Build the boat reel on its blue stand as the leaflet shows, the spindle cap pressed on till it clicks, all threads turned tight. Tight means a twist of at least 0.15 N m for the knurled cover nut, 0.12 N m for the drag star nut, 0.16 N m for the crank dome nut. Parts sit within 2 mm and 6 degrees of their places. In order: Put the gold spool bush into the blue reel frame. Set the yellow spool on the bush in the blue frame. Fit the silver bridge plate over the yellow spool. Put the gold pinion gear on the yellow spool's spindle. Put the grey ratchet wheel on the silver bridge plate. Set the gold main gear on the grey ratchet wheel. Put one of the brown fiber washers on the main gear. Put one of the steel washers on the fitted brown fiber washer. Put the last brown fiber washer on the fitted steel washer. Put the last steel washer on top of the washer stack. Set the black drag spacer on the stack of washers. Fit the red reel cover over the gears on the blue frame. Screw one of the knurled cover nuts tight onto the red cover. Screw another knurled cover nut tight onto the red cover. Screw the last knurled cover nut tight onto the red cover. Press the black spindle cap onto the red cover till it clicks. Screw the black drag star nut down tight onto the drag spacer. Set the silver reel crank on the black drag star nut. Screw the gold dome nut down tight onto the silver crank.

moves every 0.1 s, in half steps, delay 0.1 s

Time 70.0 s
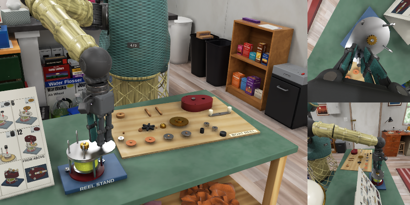C525 R461626455500600500424500565021e395534549

R501510502
R500510500
R500510500
R500510500
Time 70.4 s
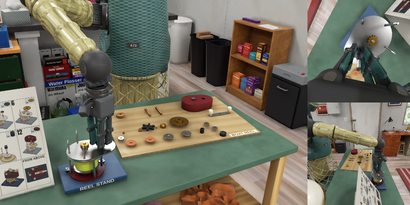C525 R461629455500600500424500565021e395534549

R501508502
hold
R500500500500500500510
hold
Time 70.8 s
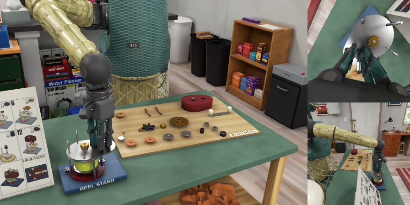C525 R461630455500600499424500565021e395535549

hold
hold
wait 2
R501486502e497498499
R501470502e496490502
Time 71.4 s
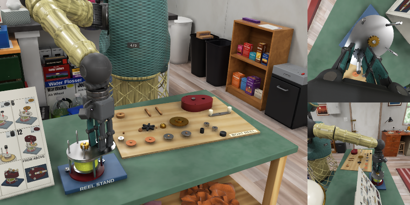C525 R461630455500600500424500565032e395535549

R502444499e497476508
R503420501500500500503e500464513
R504402505501500502503e501456517
R510398513500500500507e500452520
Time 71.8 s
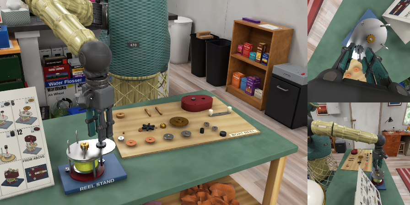C525 R462617455500600499424500565032e394528551

R531418536e501448521
R551444562500500500512e503452521
R567472577e507456519
R572494581503500501506e511466515
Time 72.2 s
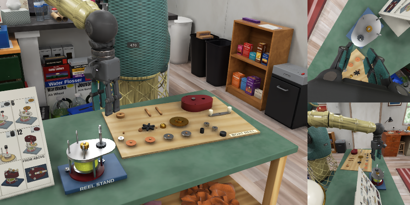C525 R468602462500600499424501565044e394520555

R571512584e513476509
R570520582502500499505e517480508
R570526582e520482506
R570528582500502500506e526484503
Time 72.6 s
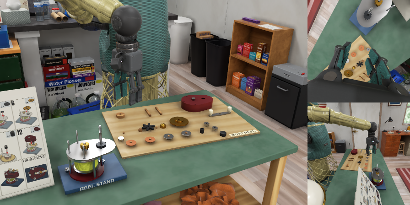C525 R483603479500600500424500565054e397513558

R569532580e529486502
R569534580502500499505e533490500
R568536578e538492500
R568536578502500499506e542492500
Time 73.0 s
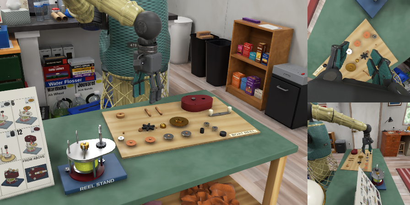C525 R500610499500600500425500566065e406509558

R567538577e546494498
R567542577499500498505e549498497
R565548576e551502496
R561554573502500499506
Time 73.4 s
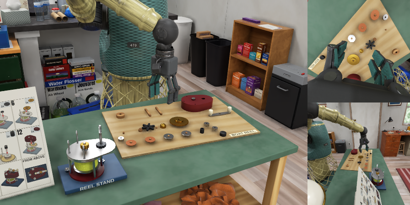C525 R513618513500600499425500566074e414508558

R556562566
R552570559500500500505e559520490
R541576549
R528574535
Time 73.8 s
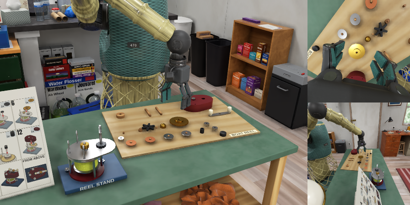C525 R527633529500600500425500566085e430512556

R515556517
R506538508501500497500e510522489
R501518502e498516492
Re498506496
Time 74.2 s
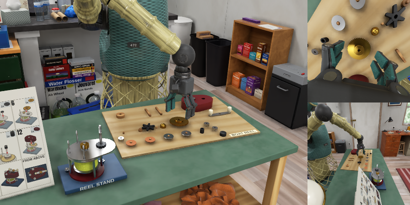C525 R530644532500600500425500566085e435515554

hold
hold
R500508500
R499516498498500501500
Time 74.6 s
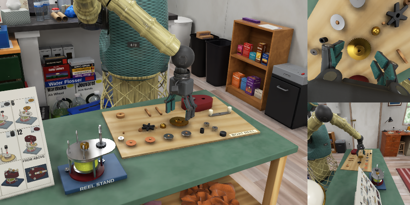C525 R530645532501600500425501566085e434516554

R500526500
R500530500e510518493
R500526500
R500514500
